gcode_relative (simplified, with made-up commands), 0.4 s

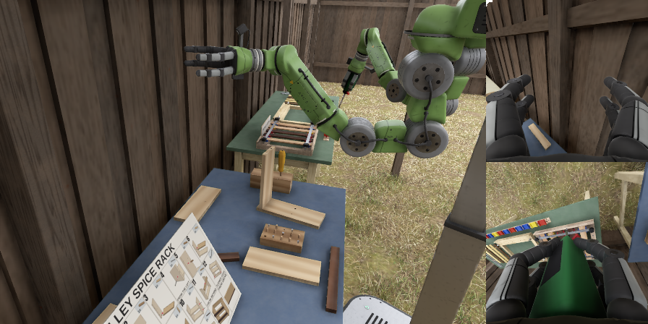R 569 -442 433, 32 -14 -94, -15 97 -20, 18, tips 19 -17 145, 18 17 145, -18 18 146, -18 -18 145. L 524 587 657, 44 90 3, 90 -44 2, 113, tips 18 65 146, 18 -64 147, -18 -64 147, -18 65 147. Base. Camera -143 1145 790, 60 -67 -43, -74 -67 3

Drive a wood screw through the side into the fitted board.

T1 G91 G1 X-0.7 Y-3.4 Z-1.1 A0.0 B0.0 C0.0 S2.9
T1 M100 (middle) 1.0 0.0 0.0
T1 M100 (ring) 1.0 0.1 0.0
T2 G91 G1 X-0.6 Y-3.9 Z1.8
M100 (base) -0.1 -0.6 0.0
